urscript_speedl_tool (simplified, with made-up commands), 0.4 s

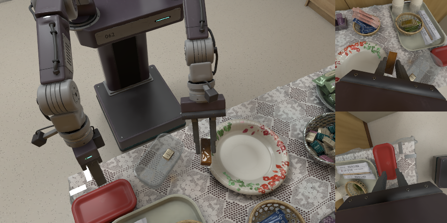R -182 701 297, 13 97 -22, -47 26 84, 30. L 101 695 371, 10 81 -57, -99 11 -2, 30. Camera 796, 0 81 58, 100 0 0

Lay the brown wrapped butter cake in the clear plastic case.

right: speedl(in_tool([0.033, 0.019, 0.066, 0.00, 0.04, 0.09]), a=5)
right: rq_move(185)
left: speedl(in_tool([0.038, 0.217, 0.001, -0.39, 0.08, 0.56]), a=5)
left: rq_move(207)
